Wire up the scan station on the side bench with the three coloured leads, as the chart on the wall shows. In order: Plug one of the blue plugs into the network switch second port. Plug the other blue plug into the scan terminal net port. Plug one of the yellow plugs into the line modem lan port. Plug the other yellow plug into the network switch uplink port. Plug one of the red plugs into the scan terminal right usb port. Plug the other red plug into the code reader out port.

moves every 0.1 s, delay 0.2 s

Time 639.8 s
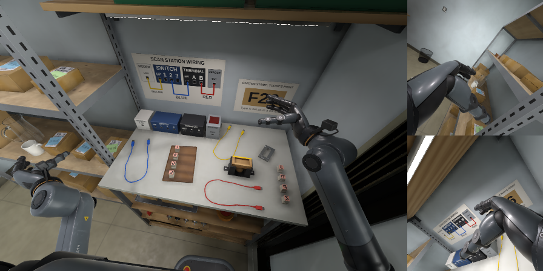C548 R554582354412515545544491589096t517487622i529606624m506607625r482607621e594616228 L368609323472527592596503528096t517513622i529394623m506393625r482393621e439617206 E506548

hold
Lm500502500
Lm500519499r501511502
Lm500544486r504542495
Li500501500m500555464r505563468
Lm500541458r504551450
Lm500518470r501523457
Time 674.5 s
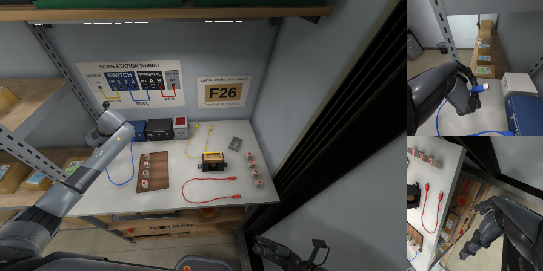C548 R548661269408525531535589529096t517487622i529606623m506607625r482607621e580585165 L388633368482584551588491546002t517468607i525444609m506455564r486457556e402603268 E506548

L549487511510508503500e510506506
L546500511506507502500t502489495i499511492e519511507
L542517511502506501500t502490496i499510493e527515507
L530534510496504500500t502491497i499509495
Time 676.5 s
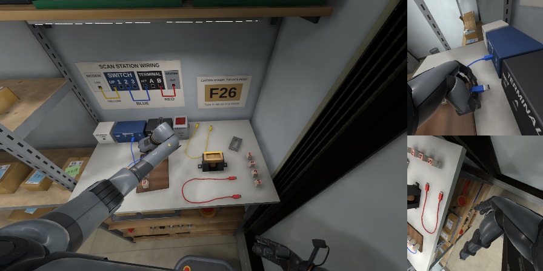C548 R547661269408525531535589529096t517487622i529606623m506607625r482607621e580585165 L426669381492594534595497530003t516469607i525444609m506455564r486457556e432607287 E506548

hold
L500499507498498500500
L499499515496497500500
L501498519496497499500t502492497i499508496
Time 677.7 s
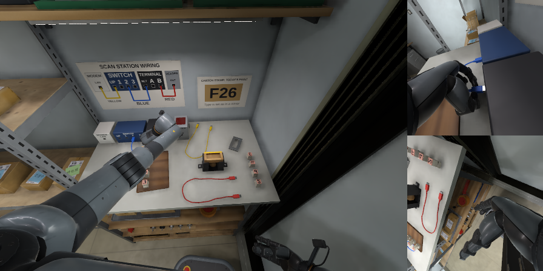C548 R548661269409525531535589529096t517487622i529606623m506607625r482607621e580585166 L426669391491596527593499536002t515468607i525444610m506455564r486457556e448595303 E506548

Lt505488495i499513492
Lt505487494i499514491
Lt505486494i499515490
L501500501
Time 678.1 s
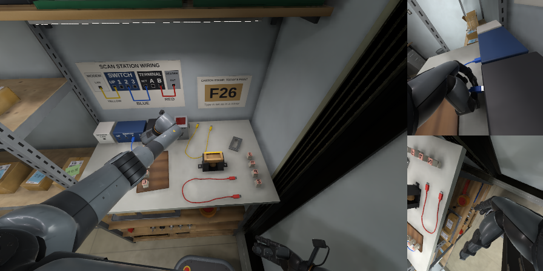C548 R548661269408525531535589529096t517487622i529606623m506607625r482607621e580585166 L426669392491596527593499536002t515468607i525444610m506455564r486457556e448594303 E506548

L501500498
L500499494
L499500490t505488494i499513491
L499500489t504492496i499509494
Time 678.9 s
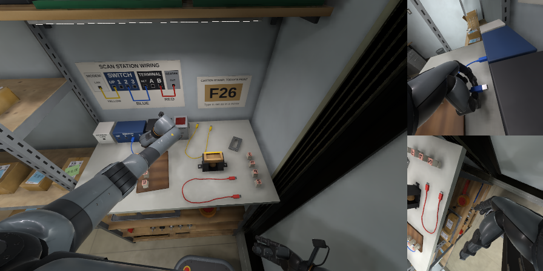C548 R548661269408525531535589529096t517487622i529606623m506607625r482607621e580585166 L426668387491596527593499535002t517469607i525444610m506455564r486457556e441600297 E506548

L500500502500502501500
L499500504500504501500
L498500506499504501500
L499500507500503501500
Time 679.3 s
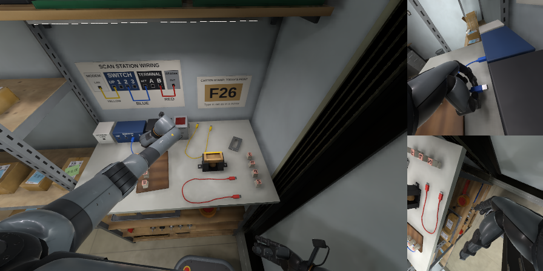C548 R548661269408525531535589529096t517487622i529606623m506607625r482607621e580585165 L426668388491596527595500533003t517469607i525444609m506455564r486457556e441600297 E506548

L500500507
L500500506
L501500506
L501499505500500500500
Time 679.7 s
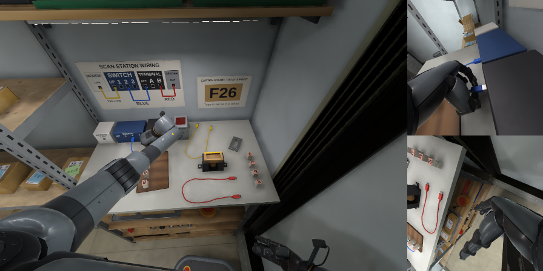C548 R547661269408525531535589529096t517487622i529606623m506607625r482607621e580585165 L425669391490596527595501530003t516469607i525444609m506455564r486457556e444597300 E506548

L500499503
L500500503t502491497i499508495
Lt503490496i499510494
Lt503489496i499511493
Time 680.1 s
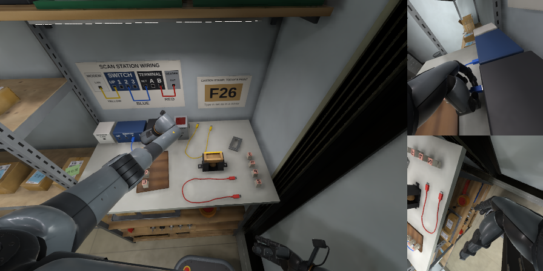C548 R547661269408525531535589529096t517487622i529606623m506607625r482607621e580585166 L425668392490596527595501530003t516469607i525444609m506455564r486457556e447595302 E506548

Lt504487495i499512492
Lt504486494i499513491
Lt505483492i499516489
L500500503t505482491i499517488
L501500505
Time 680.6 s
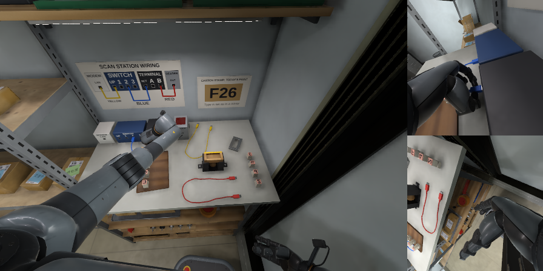C548 R548661269408525531535589529096t517487622i529606623m506607625r482607621e580585166 L426669392490596527595501530002t516468607i525444609m506455564r486457556e447595302 E506548

L502499506t505483492i499518487
L502499507
hold
hold
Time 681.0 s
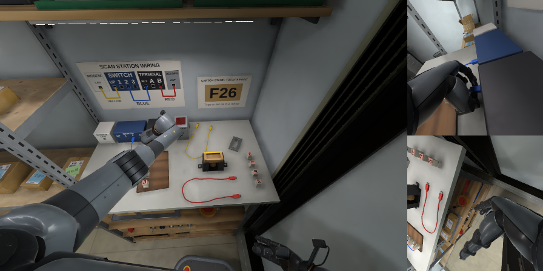C548 R548661269409525531535589529096t517487622i529606623m506607625r482607621e580585166 L425669393490596527595501531001t515467607i525444609m506455564r486457556e450593304 E506548

hold
L501500502
L499500500t505487495i499514491
Lt502496498i500505497
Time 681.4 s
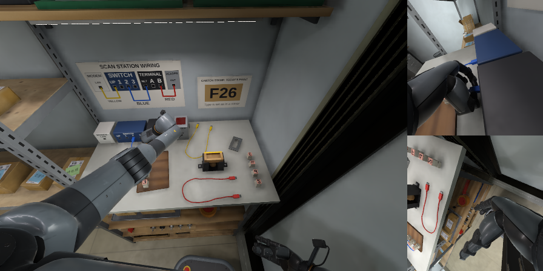C548 R548661269408525531535589529096t517487622i529606623m506607625r482607621e580585166 L425669394490596527595501531001t515467607i525444609m506455564r486457556e451593304 E506548

Lt500501500i500499500
Lt500501500i500499500
L500500501t500502500i500498500
Lt500502500i500498500
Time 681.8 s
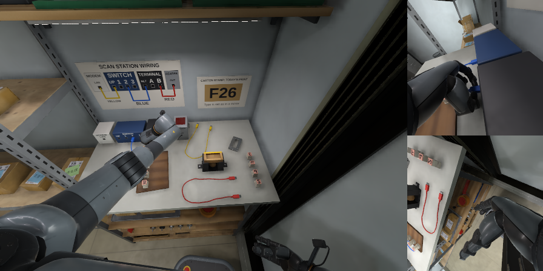C548 R548661269408525531535589529096t517487622i529606623m506607625r482607621e580585166 L425669393490596527595501530002t514468607i525443610m506455564r486457556e448594303 E506548

L499501500t500504500i500497500
hold
Lt501501500i500496499m500501504r500501503
Lt502498500m500501507r500502506
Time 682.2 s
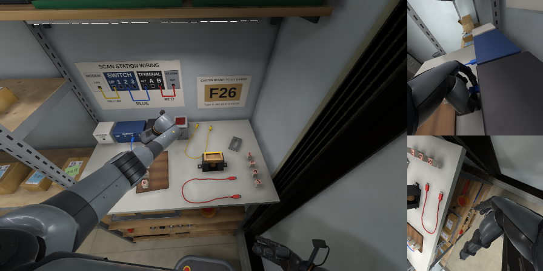C548 R548661269408525531535589529096t517487622i529606623m506607625r482607621e580585165 L425669393490596527595501530007t514471607i525440610m506455564r486457556e448594302 E506548

L500500499t502498501m500501507r500502508
L501500499502500500500t502499501m500500506
L501500498504500500500m500500504r500500504
L501500495508499499500m500500503
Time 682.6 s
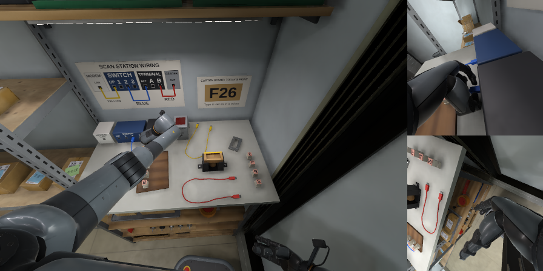C548 R547661269408525531535589529096t517487622i529606623m506607625r482607621e580585165 L425669393490595528595500530007t516470607i525437609m506456571r487460564e447595301 E506548

L501501493511499499500
L501501492512499499500i500501500r500500501
L503501492512499499500
L503501492512499499500
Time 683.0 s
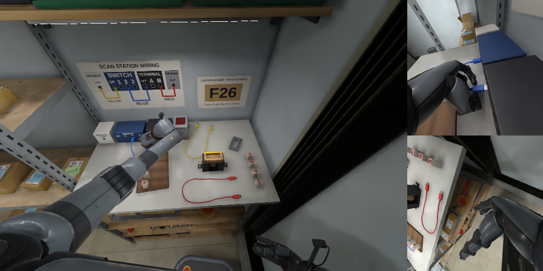C548 R548661269408525531535589529096t517487622i529606623m506607625r482607621e580585165 L426669391491591540595496531007t517470608i525437609m506456574r487460566e440601296 E506548

L503502493512500499500
L501501495509500500500
L501501496506500500500
hold
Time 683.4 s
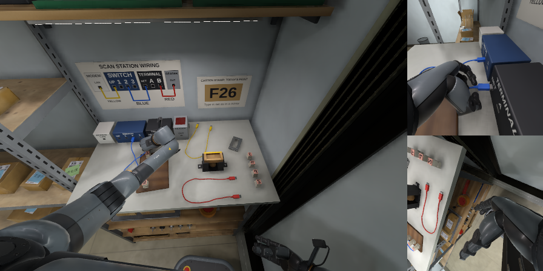C548 R547661269408525531535589529096t517487622i529606623m506607625r482607621e580585165 L427669388492583555595489530007t517470608i525438609m506456574r487460567e433608286 E506548

hold
hold
Lt501496500i500505500
hold
Lt500496500i499505500
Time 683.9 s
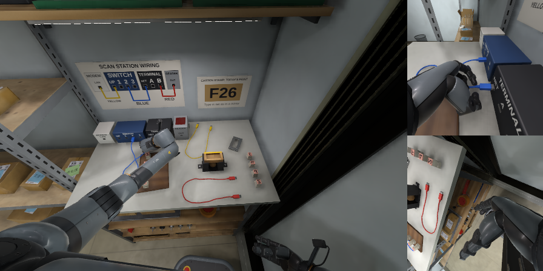C548 R547661269408525531535589529096t517487622i529606623m506607625r482607621e580585165 L427669388492581558595488530007t517470608i525438609m506456574r487460567e432610284 E506548

Lt500497500i500499500
Lt500497500
Lt500501499i500502499
Lt500497497i499507497m500500499r500500498
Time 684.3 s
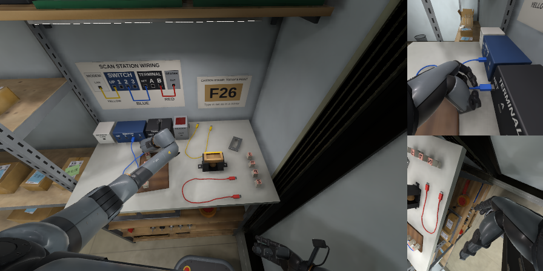C548 R548661269408525531535589529096t517487622i529606623m506607625r482607621e580585165 L427669388492581558595488530000t517466608i525441609m506456574r487460567e432610284 E506548

Lt501492495i499512494m500500497r500500497
Lt502488494i499513493r500500497
L500500500t501492497i499508496m500500497r500500497
L500500501t501497499i500504499m500500497r500500497
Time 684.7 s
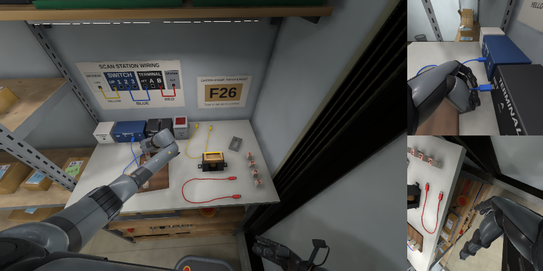C548 R548661269408525531535589529096t517487622i529606623m506607625r482607621e580585165 L427669388492581558595488530000t517463606i525446607m506456573r487460565e432610284 E506548

L501499503t501497499m500500497r500500497
L501498504t501498500i500503500m500500497r500500497
L501498506t501499500i500502500m500500497
L501499506t501499500r500499498
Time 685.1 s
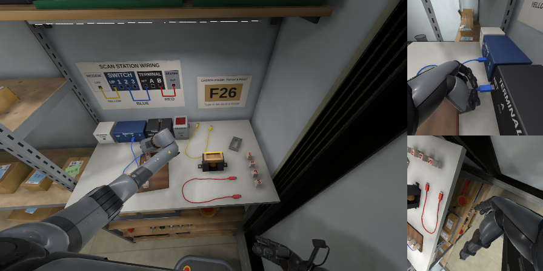C548 R548661269408525531535589529096t517487622i529606623m506607625r482607621e580585166 L427669388492581558595488530000t517463606i525447607m506456569r487459561e432609285 E506548

Lt501499500r500499500
Lt501500501i500501500m500500502r500500502
Lm500500503r500500503
Lm500500504r500500503
Lm500500503r500500503
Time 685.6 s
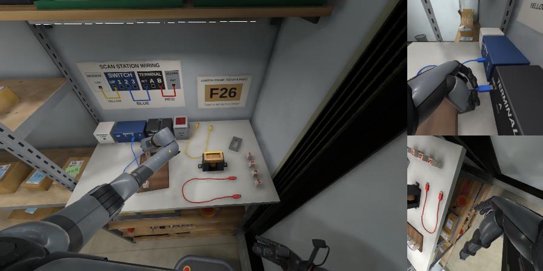C548 R548661269408525531535589529096t517487622i529606623m506607625r482607621e580585166 L427669389492581558595488530000t517463607i525446609m506456567r487459560e433609286 E506548

Lm500500503
L500500505i500501500r500501502
L500499508t500501500m500500502
L501498510r500500502
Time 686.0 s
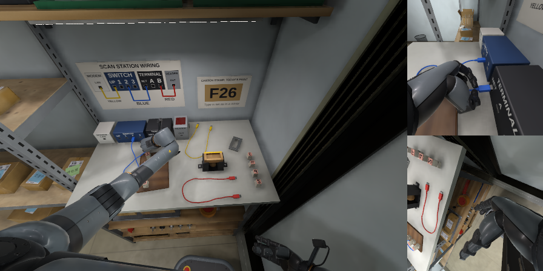C548 R548661269408525531535589529096t517487622i529606623m506607625r482607621e580585166 L427669389492581558595488530000t517464607i525446609m506456572r487459563e433609286 E506548

L502498512
L503498513
hold
L502499507t500499500
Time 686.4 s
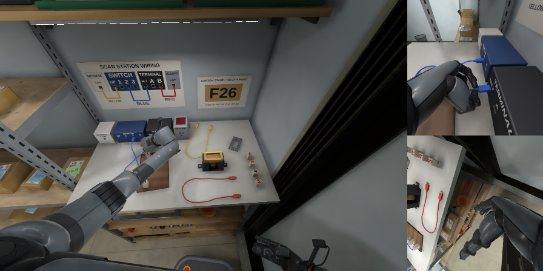C548 R548661269409525531535589529096t517487622i529606623m506607625r482607621e580585166 L427669391491581558595488531000t517465607i525446608m506456573r487459565e434608288 E506548

L501500504i500502501r500500499
L500500501i500498501m500500502r500500501
L499500499500500500500
L499501498i500498501
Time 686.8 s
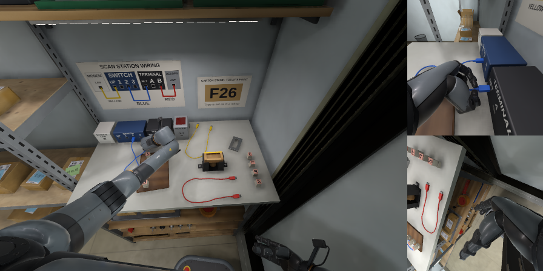C548 R548661269409525531535589529096t517487622i529606623m506607625r482607621e580585166 L427668391492581558595488530000t517464607i525445608m506456573r487459565e434608287 E506548

L499501498
hold
L498500499
hold
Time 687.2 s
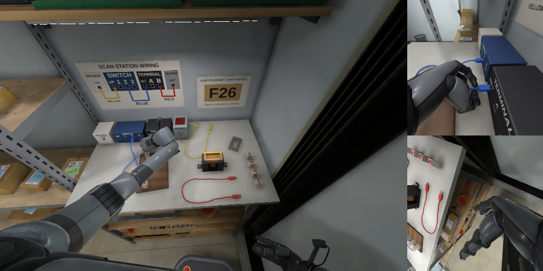C548 R547661269408525531535589529096t517487622i529606623m506607625r482607621e580585165 L427668390492581558595488530000t517464607i525443609m506457575r487459566e433609285 E506548

hold
hold
Lt500506500i500495499
Lt500514501i501489499
L501500500t500513500i501490500
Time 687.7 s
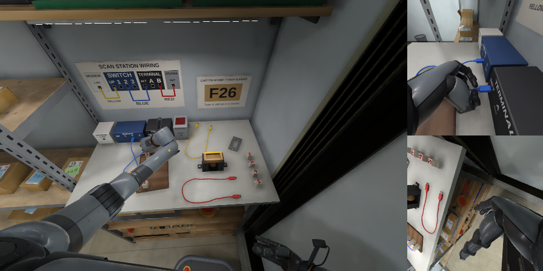C548 R547661269408525531535589529096t517487622i529606623m506607625r482607621e580585165 L426668389492581558595488530000t517464607i525443609m506457575r487459566e433609285 E506548

Lt500507500
Lt500501500
Lt500499500
L500496500
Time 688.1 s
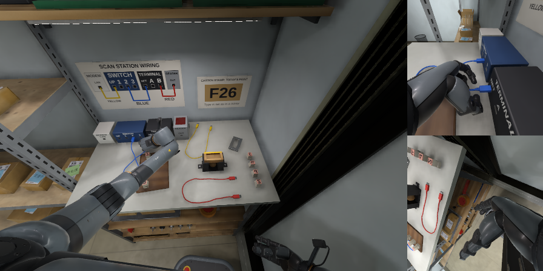C548 R548661269408525531535589529096t517487622i529606623m506607625r482607621e580585165 L427668389492581558595488530016t517477608i526432609m506457575r487459566e433609285 E506548

L500489499e491499498
L500478497
L499467495
L500459494
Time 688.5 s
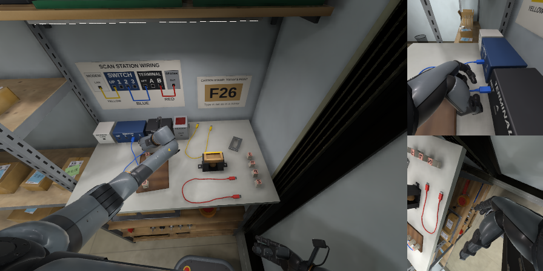C548 R547661269408525531535589529096t517487622i529606623m506607625r482607621e580585165 L427665389492581558595488530015t517476608i526432609m506457575r487459566e430609284 E506548

L500456494
L500455494e488496498
L500457495e489495501
L500464496e493496502
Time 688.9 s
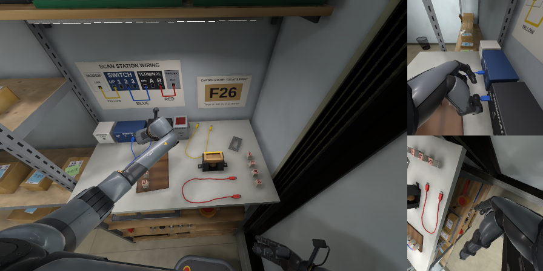C548 R548661269408525531535589529096t517487622i529606623m506607625r482607621e580585165 L427649387492581558595488530015t517475608i526432609m506457575r487459566e426609283 E506548

L500474497e497497502
L500484498e498497501
hold
L500499500
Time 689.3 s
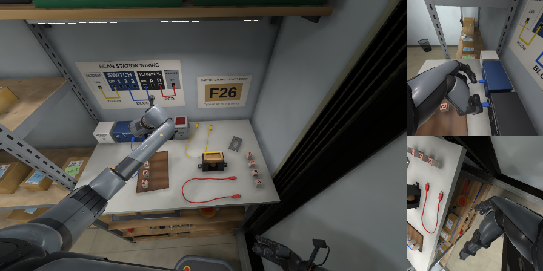C548 R548660269408525531535589529096t517487622i529606623m506607625r482607621e580585165 L427634385492581558595488530015t517475608i526432609m506457575r487459566e422607283 E506548

hold
hold
B500500497
B501500489
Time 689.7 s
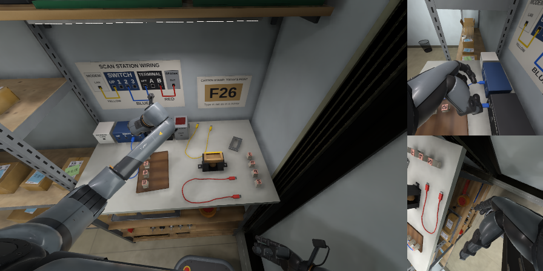C548 R548661269408525531535589529096t517487622i529606623m506607625r482607621e580585165 L427632384492581558595488530015t517475608i526432609m506457575r487459566e422607283 E506548

B503500476
R501500500 L502500501 B504500462
B505500451
B506500442
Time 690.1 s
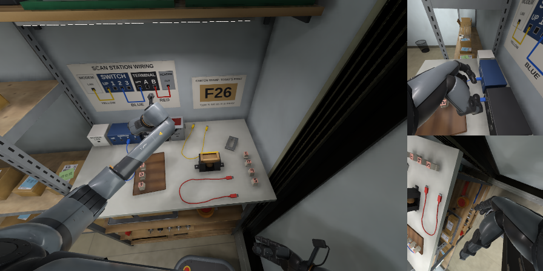C548 R548661269409525531535589529096t517487622i529606623m506607625r482607621e581585167 L427632385492581558595488530015t517475608i526432609m506457575r487459566e421607282 E506548

R501500499 L501499500 B507500434
L501499500 B507499428
L501500500 B507499425
B508499424
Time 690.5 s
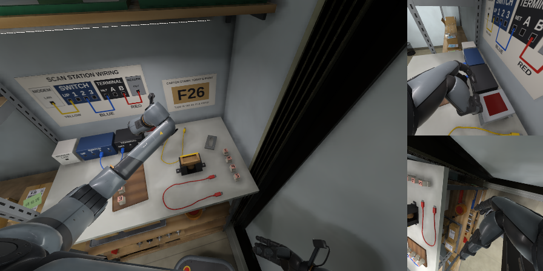C548 R548661269408525531535589529096t517487622i529606623m506607625r482607621e582585167 L427632385492581558595488530015t517475608i526432609m506457575r487459566e421607281 E506548

B508499424
B508499426
B507499431
B506500439
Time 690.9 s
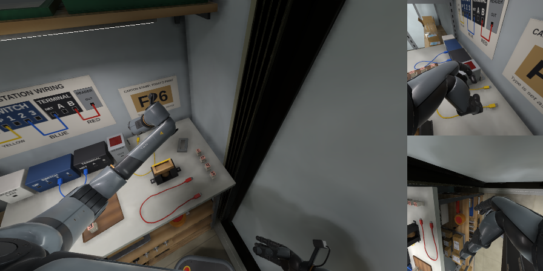C548 R548661269408525531535589529096t517487622i529606623m506607625r482607621e582585167 L428632385492581558595488530015t517475608i526432609m506457575r487459566e421606281 E506548

B506500448
B505500458
L499500500 B503500468
L498500500 B502500481
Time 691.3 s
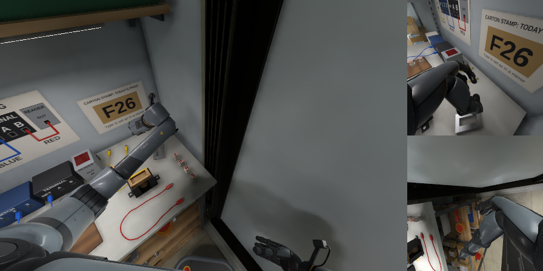C548 R548661269408525531535589529096t517487622i529606623m506607625r482607621e580585165 L428632385491581558595488530015t517475608i526432609m506457575r487459566e422607284 E506548

R499500500
L498500499
hold
hold
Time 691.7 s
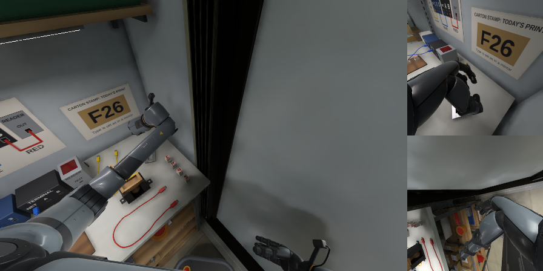C548 R548661269408525531535589529096t517487622i529606623m506607625r482607621e580585165 L427632385491581558595488530015t517475608i526432609m506457575r487459566e422606283 E506548

hold
hold
R500501500 L500501500
R500506500e500506500 L500506500e500506500
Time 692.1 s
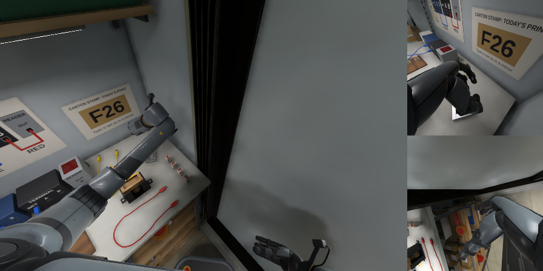C548 R548661269408525531535589529096t517487622i529606623m506607625r482607621e580585165 L427632385492581558595488530015t517475608i526432609m506457575r487459566e422607283 E506548

R500514500e500514500 L500514500e500514500
R500520500e500520500 L500520500e500520500
R500521500e500521500 L500521500e500521500
R500518500e500519499 L500518500e500520500
